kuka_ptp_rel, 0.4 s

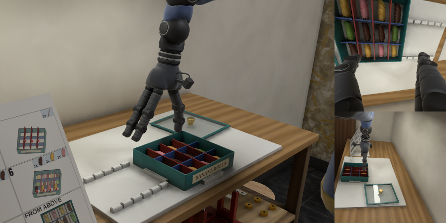R joints 97 29 -107 113 -66 2 83, 678 -18 113, 0 17 -98, 1 98 17, 152, tips 0 -89 176, 15 87 182, -15 91 180. Torso joints 665. Base. Camera -30 718 533, 63 -69 -34, -72 -69 5

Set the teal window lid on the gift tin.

PTP_REL {A1 -0.04, A2 4.63, A3 -0.36, A4 -0.77, A5 -0.99, A6 -0.35, A7 11.64}
GRIP(130.2)
SET_thumb({thumb_x 0.0, thumb_y 14.1, thumb_z -0.4})
SET_index({index_x 0.0, index_y -13.0, index_z -1.1})
SET_middle({middle_x 0.0, middle_y -13.1, middle_z -1.0})
